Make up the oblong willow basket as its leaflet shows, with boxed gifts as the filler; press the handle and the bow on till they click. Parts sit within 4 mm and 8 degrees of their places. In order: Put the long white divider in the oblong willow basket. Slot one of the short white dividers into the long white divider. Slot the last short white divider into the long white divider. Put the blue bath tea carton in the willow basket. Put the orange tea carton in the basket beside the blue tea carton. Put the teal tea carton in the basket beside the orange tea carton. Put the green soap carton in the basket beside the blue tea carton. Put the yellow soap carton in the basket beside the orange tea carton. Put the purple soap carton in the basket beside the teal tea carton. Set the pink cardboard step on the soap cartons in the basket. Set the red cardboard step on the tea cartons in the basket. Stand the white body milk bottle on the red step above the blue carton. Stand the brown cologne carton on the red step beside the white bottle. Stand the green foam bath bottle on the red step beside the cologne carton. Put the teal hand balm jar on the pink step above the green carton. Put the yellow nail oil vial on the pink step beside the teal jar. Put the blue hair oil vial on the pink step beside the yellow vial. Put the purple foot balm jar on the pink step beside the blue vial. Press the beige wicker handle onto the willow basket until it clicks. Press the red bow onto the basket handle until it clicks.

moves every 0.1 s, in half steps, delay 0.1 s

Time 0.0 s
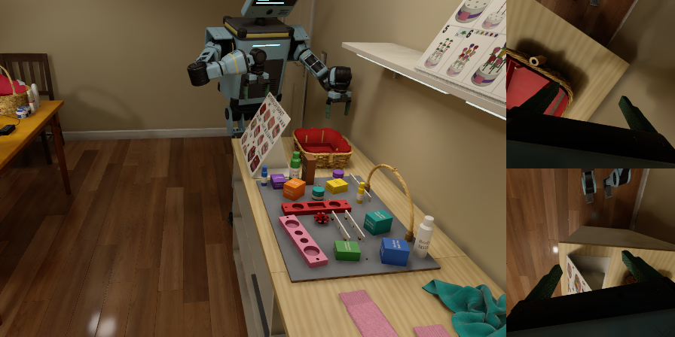C526 R512635735500600500589500545110e441600713 L618651720500600500589500545110e617621793

hold
E492501
E473503
E444505
E413508
E384511
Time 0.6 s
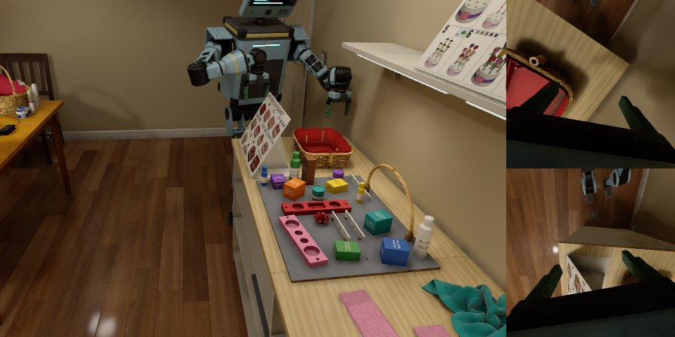C526 R513635735500600500589500545110e441600713 L618651720500600500589500545110e617621793

E361513
E347515
E341515
E345515
E357513
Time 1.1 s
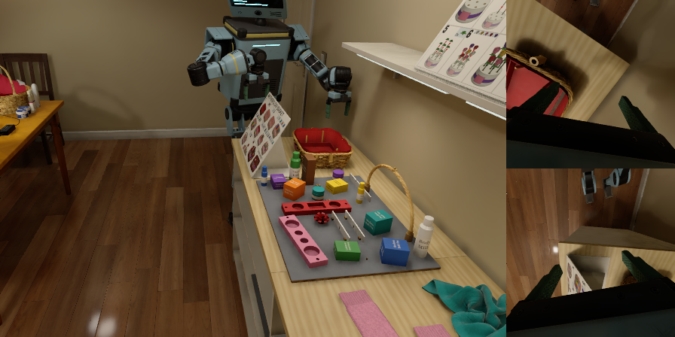C526 R512635735500600500589500545110e441600713 L618651720500600500589500545110e617621793

E378511
E405509
E439506
hold
hold
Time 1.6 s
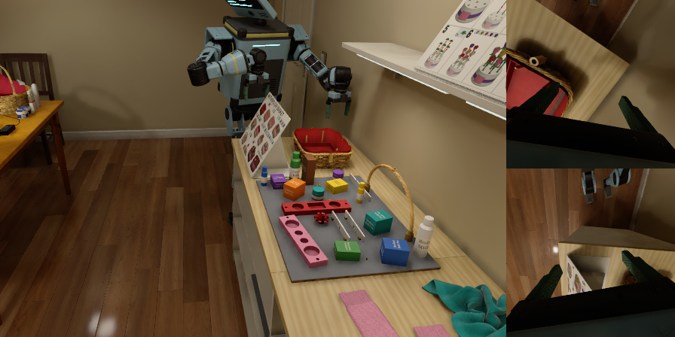C526 R512635735500600500589500545110e441600713 L618651720500600500589500545110e617621793

hold
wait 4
E507499
E524497
E550493
E579490
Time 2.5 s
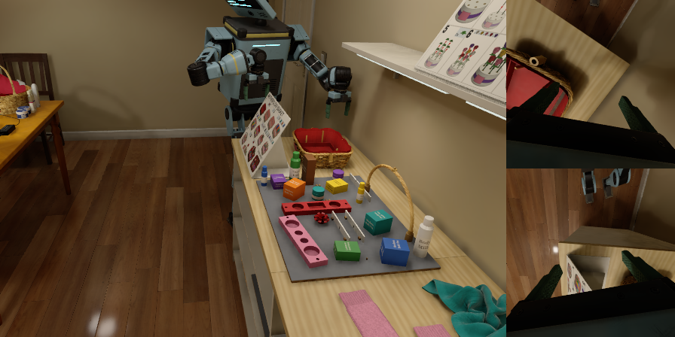C526 R512635735500600500589500545110e441600713 L618651720500600500589500545110e617621793

E606486
E630483
E649481
E662479
E669478
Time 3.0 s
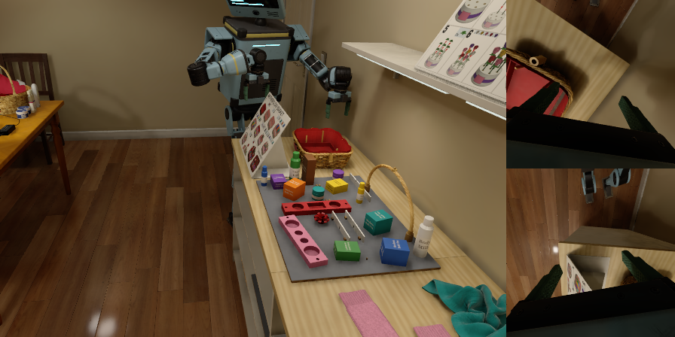C526 R512635735500600500589500545110e441600713 L618651720500600500589500545110e617621793

E668478
E661479
E647481
E627483
E602487
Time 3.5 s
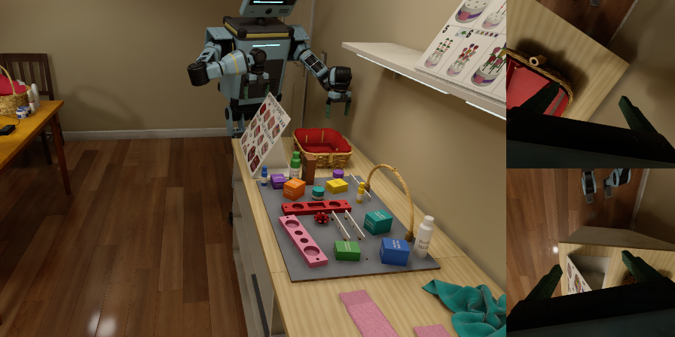C526 R513635735500600500589500545110e441600713 L618651720500600500589500545110e617621793

E573491
E543495
hold
hold
hold
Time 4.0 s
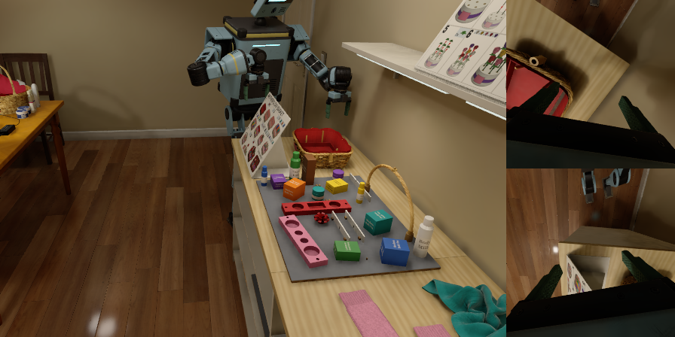C526 R512635735500600500589500545110e441600713 L618651720500600500589500545110e617621793

hold
hold
hold
R488492496500510500500e483482499
R470484491500524500500e461462502
R449474484500542500500e436442508
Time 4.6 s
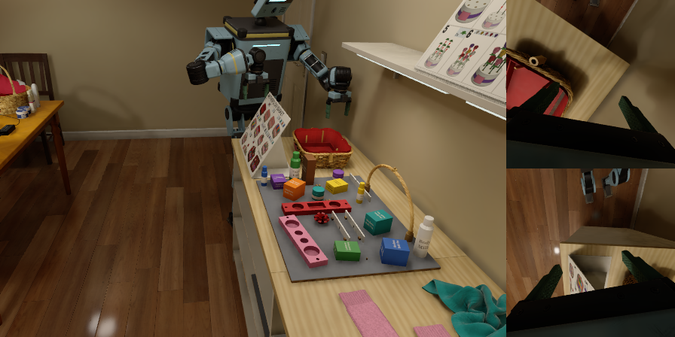C526 R511634735500600500591500541110e439598713 L618651720500600500589500545110e617621793

R434466479500554500500e419448519
R424460476500562500500e413462528
R423458474500564500500
R420460473500566500500
R420458473500566500500
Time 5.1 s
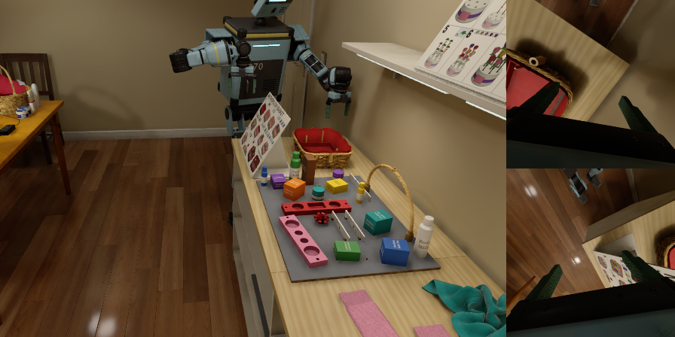C526 R492624728500600500599500488110e419587719 L618651720500600500589500545110e617621793

R420458473501566502500
R423458474500564500500
R424460476500562500500
R427464476500560500500
R445472481500546500500
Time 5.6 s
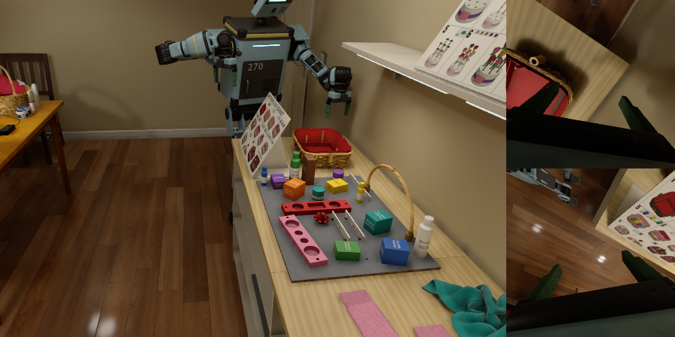C526 R473614722500600500578500437110e399581733 L618651720500600500589500545110e617621793

R463480488501530502500
R481490493501516502500
hold
hold
hold
L499498498
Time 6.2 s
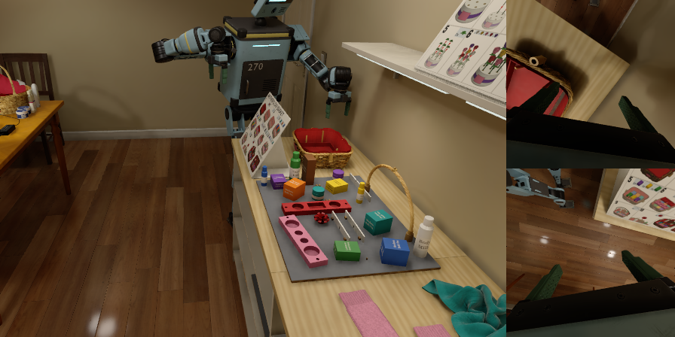C526 R464609719500600500559500420110e393579739 L618651720500600500589500545110e617621793

L491492494498504501500
L480482484496510501500e499486491
L466470474494514502500e502472484
L453458469494520502500e500462478
L439450466492526503500e499456472
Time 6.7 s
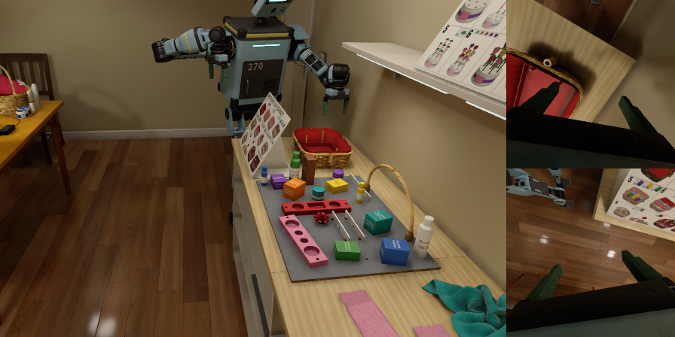C526 R464609719500600500560500420110e393579739 L612646716499600497593502538110e617618791

L428440463491530501500e497446471
L419434467491534501500e496436469
L413432473492536503500e495428470
L411434482497536502500e492420469
L417438490498534501500e490416473
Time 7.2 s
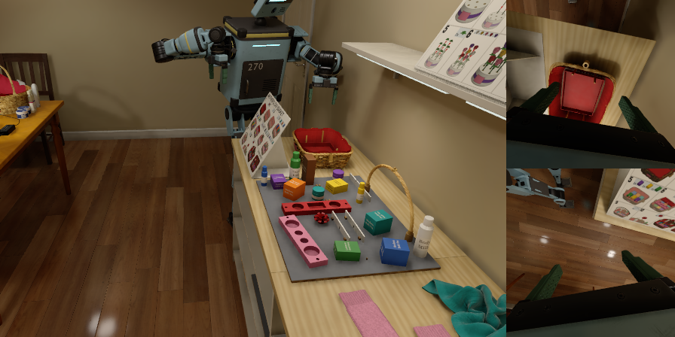C526 R464609719500600500560500420110e393579739 L591629708496599490600505508110e616602783

L421442499499532498500e488414479
L427444505501530497500e485408484
L438452512505526497500e482410488
L451458516508520497500e483414492
L459464517508514497500e482418498
